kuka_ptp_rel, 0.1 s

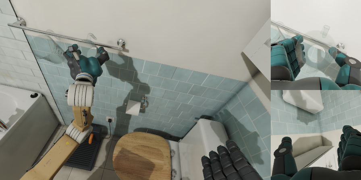R joints 142 35 58 24 -112 -73, 752 -164 712, 86 20 -47, -13 98 16, 156, tips 0 -96 181, 43 93 184, 14 93 184, -14 93 184, -43 93 184. L joints 119 50 86 -36 -103 116, 641 534 717, 48 88 -3, 83 -44 33, 79, tips 0 56 180, 43 -49 184, 14 -49 184, -14 -49 184, -43 -49 184. Torso joints 26. Camera 444 -1 1067, 50 49 -71, 79 -59 15

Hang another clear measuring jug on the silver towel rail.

L: PTP_REL {A1 -1.46, A2 0.95, A3 -0.06, A4 1.29, A5 0.65, A6 1.35}
L: GRIP(64.4)
